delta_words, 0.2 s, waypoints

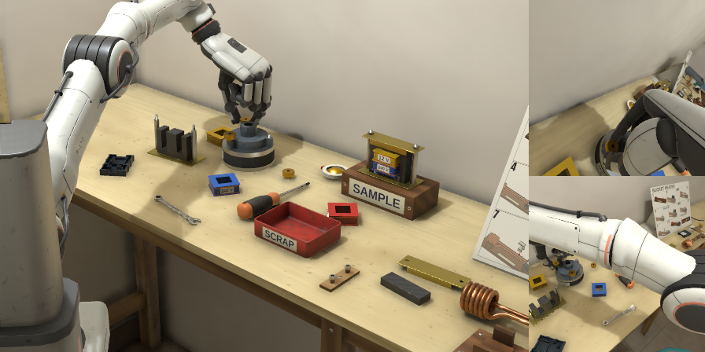R -36 714 1781, 0 100 0, 95 1 -31, 9, tips 22 44 177, 23 85 179, 8 62 104, -14 57 92, -30 56 83. Base. Camera 799, 0 43 90, 100 -1 0

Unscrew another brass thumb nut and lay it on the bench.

R right 0 tipaway 1 ccw 27 close 9t501514496i501488496m501500493r500500493l501501494 B500500500
